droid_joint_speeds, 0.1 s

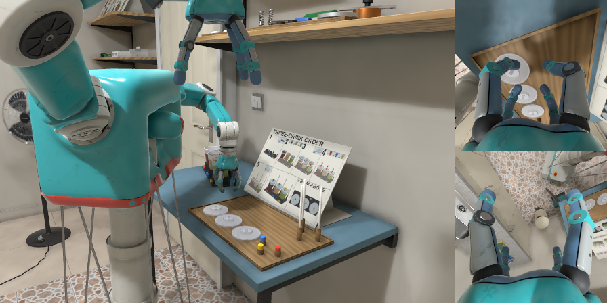R joints 110 92 -64 112 129 -115 -3, 302 -348 527, 0 0 -100, 54 84 0, 126, tips 0 -73 123, 72 0 123, 0 72 123, -72 0 123. L joints 29 82 -60 138 -119 74 131, 251 343 90, -1 1 -100, 42 91 0, 52, tips 0 32 123, 32 0 123, 0 -32 123, -32 0 124. Torso joints 575. Base. Camera 374 -874 549, -10 96 -25, 99 10 0

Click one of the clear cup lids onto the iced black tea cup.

[0.00, 0.00, 0.00, 0.00, 0.00, 0.00, 0.00, 0.00, 0.000, 0.000, 0.000, 0.000, 0.000, 0.000, 0.000, 0.000, 0.000, 0.000, 0.000, 0.000, -0.17, -0.43, -0.20, 0.24, -0.55, 0.33, 0.48, 0.58, 0.000, 0.000, 0.000, 0.000, 0.000, 0.000, 0.000, 0.000, 0.000, 0.000, 0.000, 0.000, 0.000, 0.000, 0.000, 0.00]
